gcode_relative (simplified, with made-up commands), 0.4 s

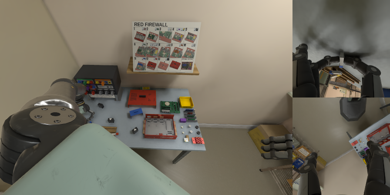R 384 -270 1329, 0 0 -100, 0 100 0, 126, tips 0 -75 145, 23 74 147, 0 74 147, -23 74 147. L 202 671 865, -26 -39 -88, 96 -17 -21, 6, tips 0 14 128, 23 -89 140, 0 -10 131, -23 -87 140. Base. Camera 118 45 1656, 53 36 -76, 56 -83 0

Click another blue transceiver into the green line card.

T1 G91 G1 X0.0 Y-0.4 Z-0.1
T2 G91 G1 X9.0 Y-3.8 Z2.0 A0.0 B0.0 C0.0 S19.6
T2 M100 (thumb) 0.0 7.6 0.4
T2 M100 (index) 0.0 -4.2 -3.1
T2 M100 (middle) 0.0 -9.8 -0.3
T2 M100 (ring) 0.0 -4.8 -2.8
